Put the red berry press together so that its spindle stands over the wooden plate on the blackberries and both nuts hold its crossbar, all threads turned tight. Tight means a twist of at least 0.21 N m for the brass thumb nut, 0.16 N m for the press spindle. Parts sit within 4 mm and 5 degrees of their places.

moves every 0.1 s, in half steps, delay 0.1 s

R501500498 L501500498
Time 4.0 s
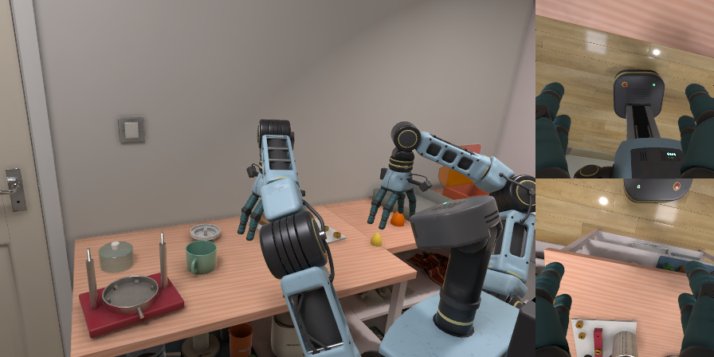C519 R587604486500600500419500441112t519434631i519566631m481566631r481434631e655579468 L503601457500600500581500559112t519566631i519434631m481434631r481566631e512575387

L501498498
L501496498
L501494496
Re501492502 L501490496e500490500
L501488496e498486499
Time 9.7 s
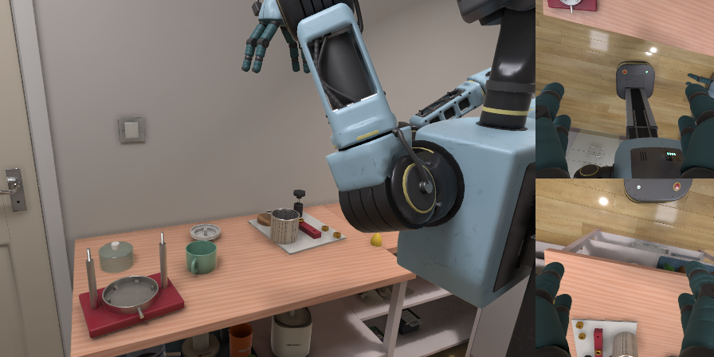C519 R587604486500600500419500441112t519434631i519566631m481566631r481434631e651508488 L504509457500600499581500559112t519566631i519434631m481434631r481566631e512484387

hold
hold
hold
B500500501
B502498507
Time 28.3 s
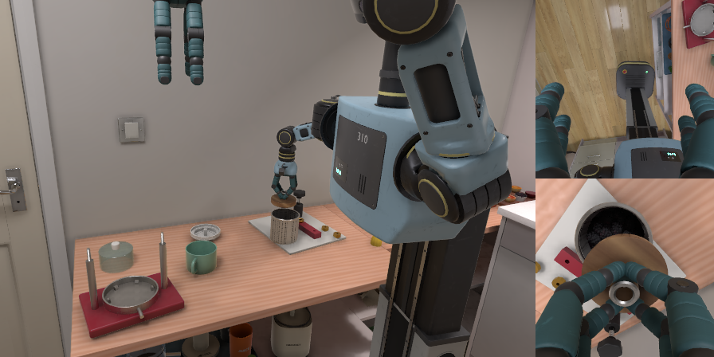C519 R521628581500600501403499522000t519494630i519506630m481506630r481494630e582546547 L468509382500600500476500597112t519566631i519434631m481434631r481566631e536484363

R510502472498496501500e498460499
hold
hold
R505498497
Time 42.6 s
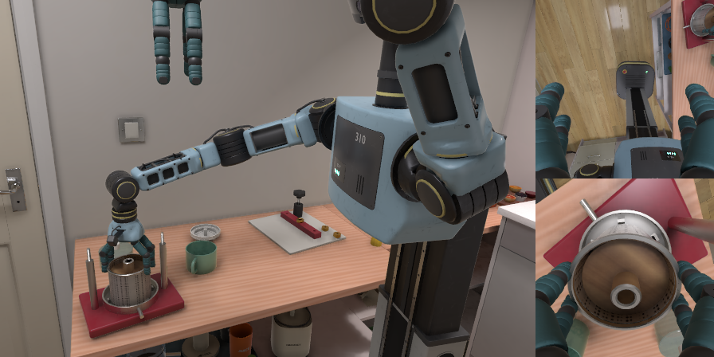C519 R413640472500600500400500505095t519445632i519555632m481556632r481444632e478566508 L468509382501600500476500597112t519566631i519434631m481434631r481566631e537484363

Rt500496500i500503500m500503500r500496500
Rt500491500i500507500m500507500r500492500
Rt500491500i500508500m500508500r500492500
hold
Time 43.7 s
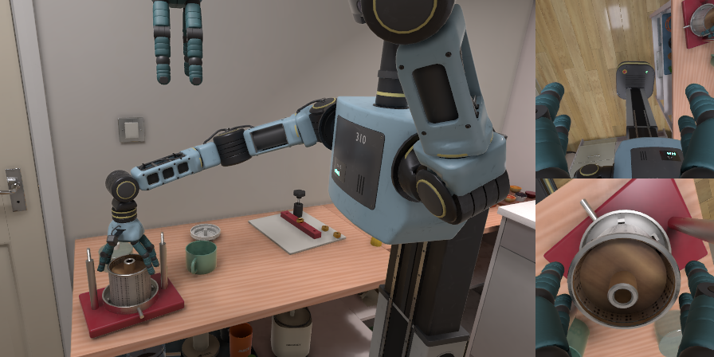C519 R413640472500600500400500505112t519434631i519566632m481566632r481434631e478566508 L468509382501600500476500597112t519566631i519434631m481434631r481566631e536484363

R504458499
R504434501500498500500
R509404511500494500500
R520380524500492500500
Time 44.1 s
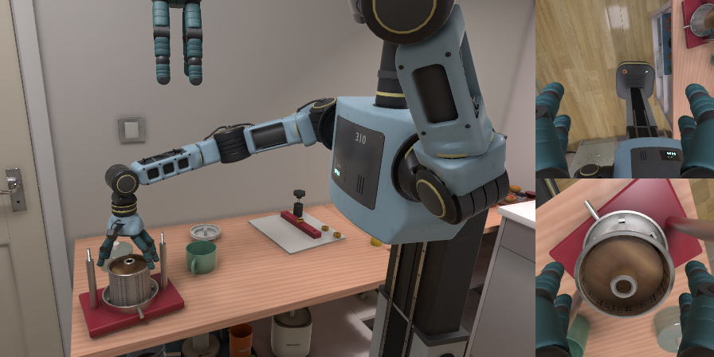C519 R413634472500600500400500505112t519434631i519566632m481566632r481434631e478564510 L468509382501600500476500597112t519566631i519434631m481434631r481566631e536484363

R536372548500488500500
R556382574500486500500e534450599
R572406599500484500500
R585436618501484498500
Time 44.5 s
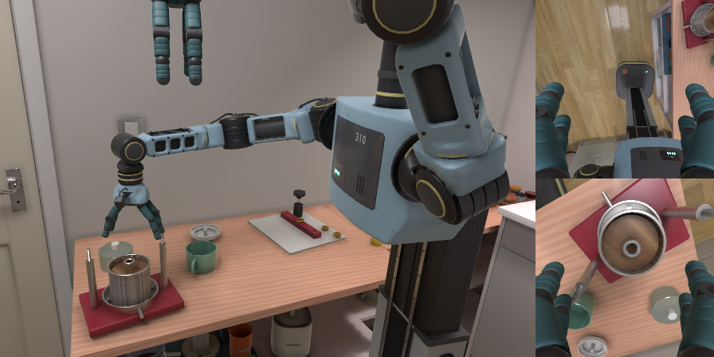C519 R417615478499600500400499499112t519434631i519566632m481566632r481434631e481558523 L468509382501600500476500597112t519566631i519434631m481434631r481566631e536484363

R593462626501484498500
R600480630501486496500
R603494629501486496500
R606504625501486496500
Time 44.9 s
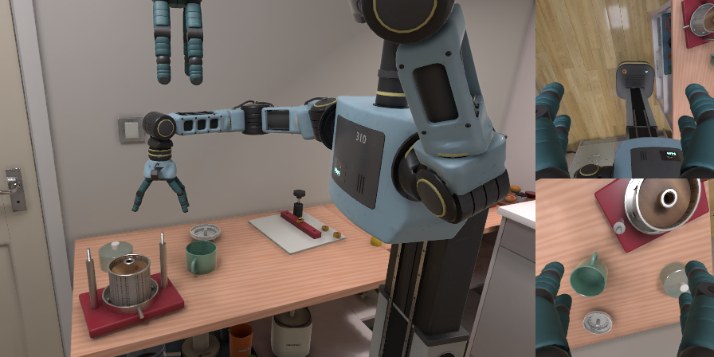C519 R432606498498600500401498490112t519434631i519566632m481566632r481434631e495552543 L468509382501600500476500597112t519566631i519434631m481434631r481566631e536483363

R609514622501486496500
R612522619501486498500
R613532615501486498500
R614540611499486498500
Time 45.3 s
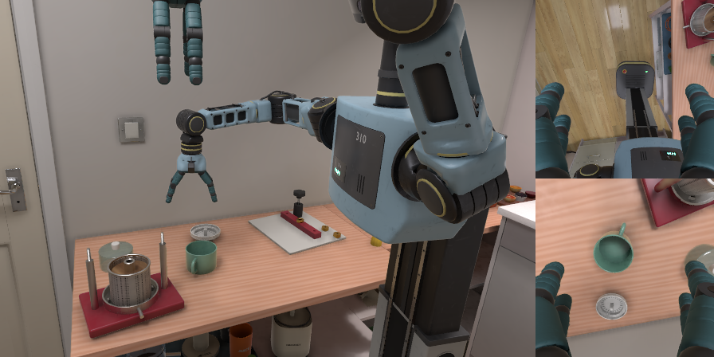C519 R449608519499600500402499482112t519434631i519566632m481566632r481434631e516544556 L468509382501600500476500597112t519566631i519434631m481434631r481566631e536484363

R615546609501486498500e614444516
R616552605501488498500e609448506
R614554603501488498500e598456499
R615554601501488498500
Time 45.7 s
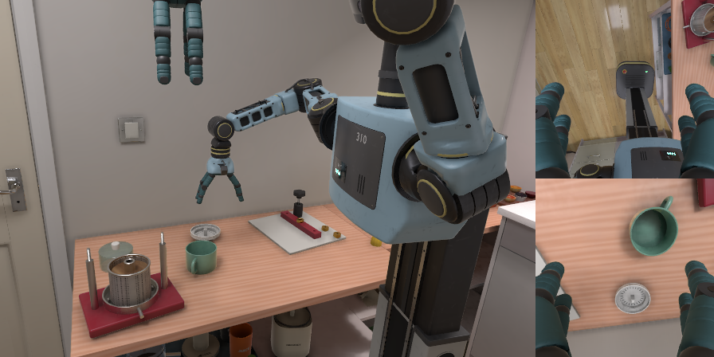C519 R468616538499600500404499474112t519434631i519566632m481566632r481434631e537534560 L468509382501600500476500597112t519566631i519434631m481434631r481566631e536484363

R615554601501486498500
R615556601501486498500
R615556601500488500500
R614554603502488501500e551488487
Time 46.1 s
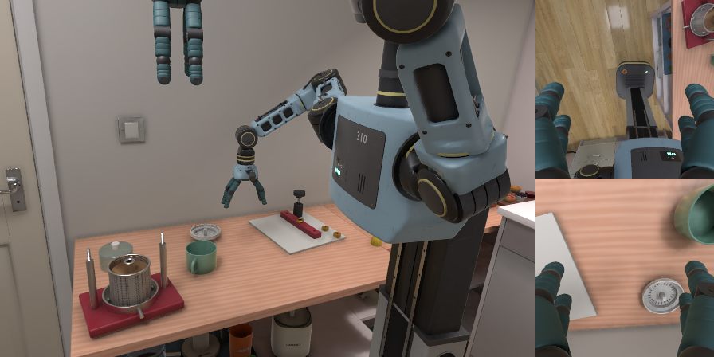C519 R487625555500600499406500466112t519434631i519566632m481566632r481434631e550527558 L468509382501600500476500597112t519566631i519434631m481434631r481566631e536484363

R615554601502488501500
R615554601502488499500
R615554601501486498500
R614554603502486499500
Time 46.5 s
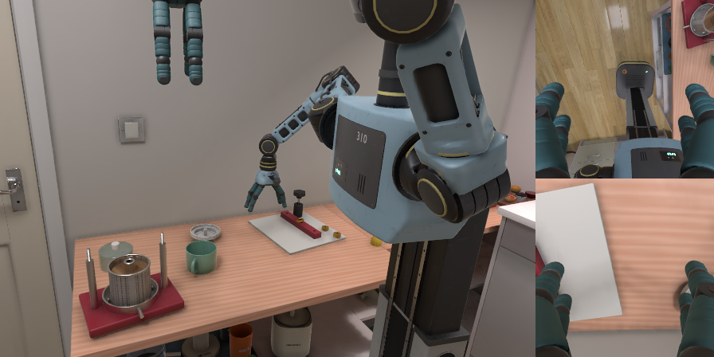C519 R506635572499600499408499460112t519434631i519566632m481566632r481434631e558526557 L468509382501600500476500597112t519566631i519434631m481434631r481566631e536484363

R612554602502486501500
R613554600502488501500e534558499
R605550592502488501500
R592544580502490499500
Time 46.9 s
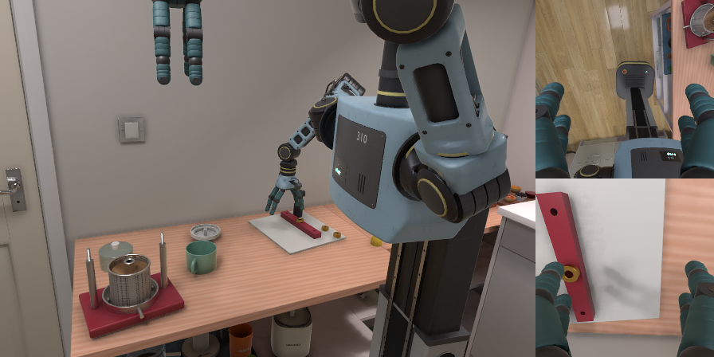C519 R525645589499600499412499453112t519434631i519566632m481566632r481434631e563532556 L468509382501600500476500597112t519566631i519434631m481434631r481566631e536484363

R572534562502492499500
R550522543501494498500
R528512525
R514506510
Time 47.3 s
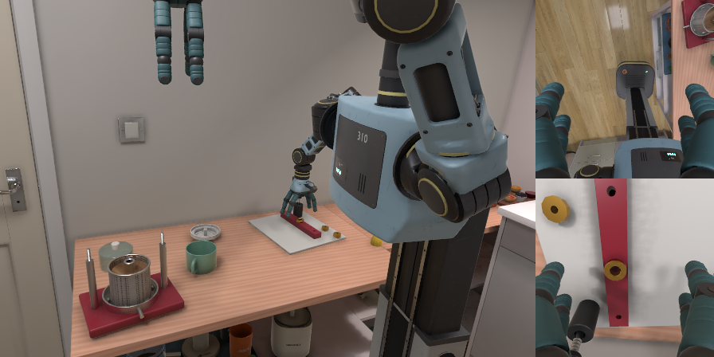C519 R538651601499600499414499448112t519434631i519566632m481566632r481434631e567542556 L468509382500600500476500597112t519566631i519434631m481434631r481566631e536484363

hold
hold
hold
hold
hold
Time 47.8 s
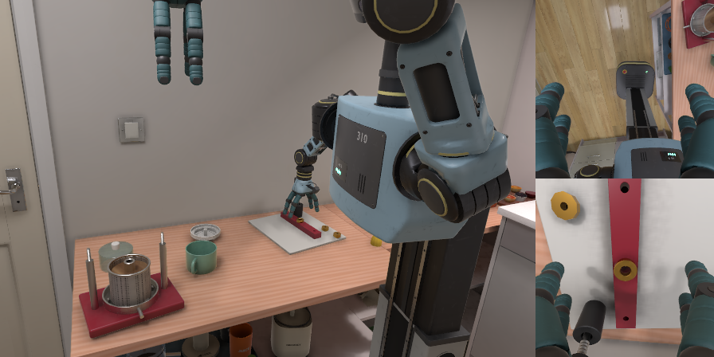C519 R540652603500600500415500448112t519434631i519566632m481566632r481434631e567543556 L468509382500600500476500597112t519566631i519434631m481434631r481566631e536484363

R500498500
hold
R500498500
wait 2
R501508498502500501500t500512500i500488500m500488500r500512500
R501520498
